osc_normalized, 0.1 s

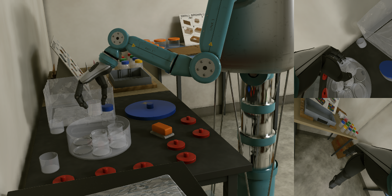R 356 -466 941, 0 0 -100, 100 0 0, 96, tips 15 -12 123, 21 106 124, 4 106 125. L 398 476 926, 0 0 -100, -61 -80 0, 43, tips 15 -16 124, 24 -74 125, 6 -73 125. Base. Camera -341 1220 1262, 55 -78 -31, -83 -56 -6

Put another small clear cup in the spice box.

[0.000, 0.000, 0.000, 0.000, 0.000, 0.000, -1.00, 0.000, 0.000, 0.000, 0.000, 0.000, 0.000, 0.000, 0.000, 0.000, -0.006, -0.003, -0.020, 0.000, 0.000, 0.000, 0.41, 0.000, 0.000, 0.000, 0.000, 0.000, 0.000, 0.000, 0.000, 0.000, 0.000, 0.000, 0.000]
